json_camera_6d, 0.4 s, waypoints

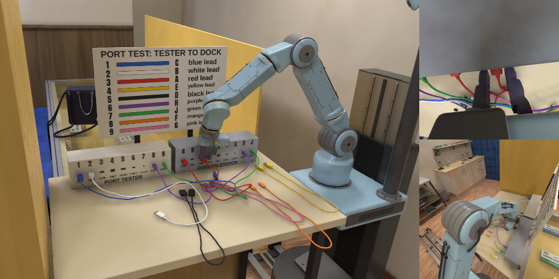R -24 57 1265, -24 84 50, 90 0 43, 21. Base. Camera 599, 5 -93 -38
{"arm": {"position": [-0.024, 0.057, 1.265], "rotation": [-0.355, -0.549, 0.757, 0.904, 0.004, 0.427], "gripper": 0.021}, "base": [0.000, 0.000, 0.000]}

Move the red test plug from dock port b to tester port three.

{"arm": {"position": [-0.012, 0.051, 1.258], "rotation": [-0.300, -0.544, 0.784, 0.823, 0.267, 0.501], "gripper": 0.021}, "base": [0.000, 0.000, 0.000]}
